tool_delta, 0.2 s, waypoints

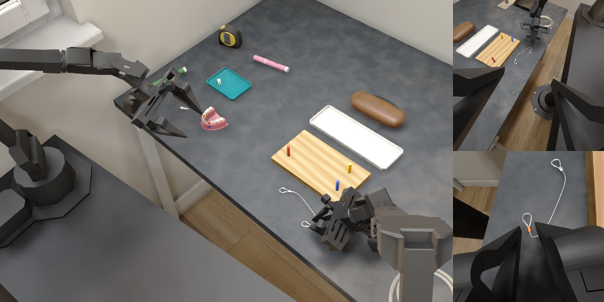R 93 1081 657, -57 76 31, 46 -2 89, 20. L -172 843 787, 70 65 -29, -48 12 -87, 66. Camera 1100, -8 77 64, 99 11 0

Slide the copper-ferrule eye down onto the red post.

R498501504500500501495 L500500500500500500500
